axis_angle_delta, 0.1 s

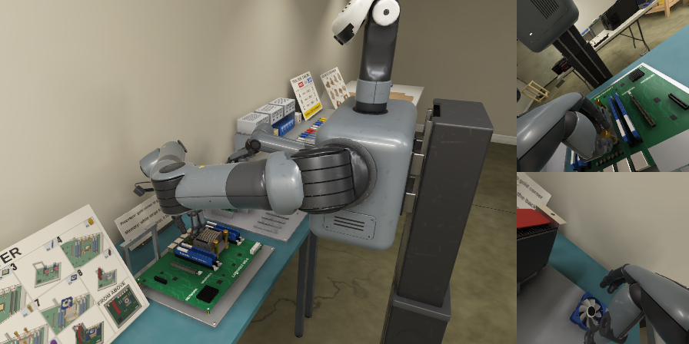R 584 -442 54, 0 1 -100, 100 -5 0, 76, tips 17 0 123, 28 93 125, 6 93 125, -13 41 67. L 522 7 83, 1 1 -100, 100 6 1, 15, tips 16 -30 123, 25 -61 125, 6 -62 125, -13 -42 57. Base. Camera -32 741 702, 37 -83 -43, -91 -41 0

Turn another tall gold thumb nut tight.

right position: 0.0 0.1 0.0; rotation: -0.99 0.09 -0.05 0.1; gripper: 7.6; thumb: 0.0 0.0 0.1; index: 0.0 0.0 0.0; middle: 0.0 0.0 0.0
left position: -0.2 0.1 0.0; rotation: 0.00 0.02 1.00 27.2; gripper: 1.4; thumb: 0.0 -0.1 0.0; index: 0.0 0.0 0.0; middle: 0.0 0.1 -0.1; ring: 0.0 0.0 0.0
base: 0.0 0.0 0.0
